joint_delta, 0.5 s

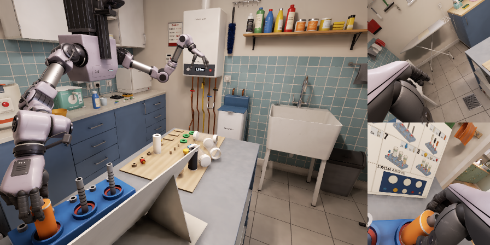R joints 21 51 60 26 -59 36, 477 -763 126, 1 -1 -100, 60 -80 2, 36, tips 15 19 124, 23 71 125, 5 69 125, -12 43 56, -28 40 51. L joints 57 26 95 27 -115 2, 592 425 424, 0 0 -100, -100 0 0, 96, tips 15 12 123, 26 -105 124, 5 -106 125, -16 -106 122, -40 -102 103. Torso joints 795. Base. Camera 935 -1012 496, -29 90 -33, 95 31 1

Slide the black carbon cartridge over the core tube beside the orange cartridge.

R500500500500500500510t500497501i500505500m500508500r500498506l500499504 Lt500500500 B500500500
